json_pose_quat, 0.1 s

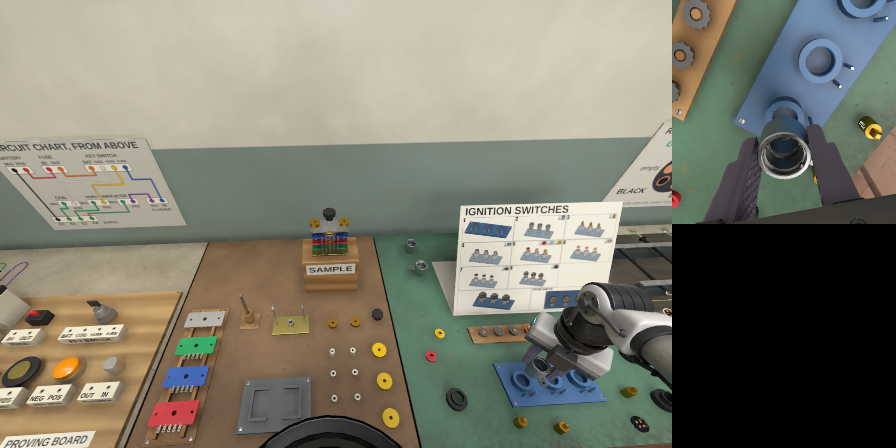R 464 -433 95, 1 0 -100, -72 -69 0, 35. Base. Camera 254 -4 685, 75 -4 -66, -5 -100 0
{"arm": {"position": [0.464, -0.433, 0.095], "rotation": [0.000, -0.919, 0.394, -0.003], "gripper": 0.035}, "base": [0.000, 0.000, 0.000]}

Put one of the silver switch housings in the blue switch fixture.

{"arm": {"position": [0.464, -0.434, 0.088], "rotation": [-0.001, -0.926, 0.378, -0.002], "gripper": 0.027}}
